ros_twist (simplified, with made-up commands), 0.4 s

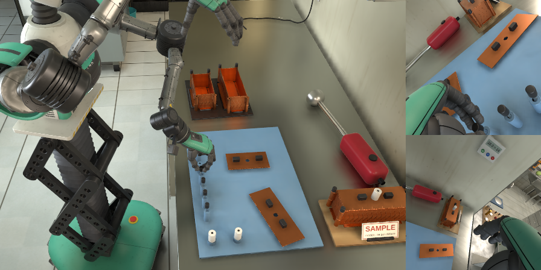R 480 -131 578, 0 0 -100, 100 0 0, 96, tips 15 -12 123, 21 106 124, 4 106 125, -13 107 122, -28 104 102. L 456 -90 90, 0 0 -100, -96 -28 0, 7, tips 15 -36 125, 24 -58 126, 6 -58 126, -10 -40 66, -21 -39 60. Base. Camera 596 -900 990, -12 72 -68, 98 18 1

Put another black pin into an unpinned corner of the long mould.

right_twist: {linear: {x: 0.000, y: 0.000, z: 0.000}, angular: {x: 0.00, y: 0.00, z: 0.00}}
right_gripper: {position: 0.096}
right_thumb: {thumb_x: 0.000, thumb_y: 0.000, thumb_z: 0.000}
right_index: {index_x: 0.000, index_y: 0.000, index_z: 0.000}
right_middle: {middle_x: 0.000, middle_y: 0.000, middle_z: 0.000}
right_ring: {ring_x: 0.000, ring_y: 0.000, ring_z: 0.000}
right_little: {little_x: 0.000, little_y: 0.000, little_z: 0.000}
left_twist: {linear: {x: 0.000, y: 0.000, z: 0.009}, angular: {x: 0.00, y: 0.00, z: 0.00}}
left_gripper: {position: 0.000}
left_thumb: {thumb_x: 0.002, thumb_y: -0.023, thumb_z: -0.009}
left_index: {index_x: -0.001, index_y: 0.004, index_z: -0.004}
left_middle: {middle_x: 0.000, middle_y: 0.009, middle_z: -0.006}
left_ring: {ring_x: 0.000, ring_y: 0.000, ring_z: -0.006}
left_little: {little_x: 0.000, little_y: 0.001, little_z: -0.004}
cmd_vel: {linear: {x: 0.000, y: 0.000}, angular: {z: 0.000}}
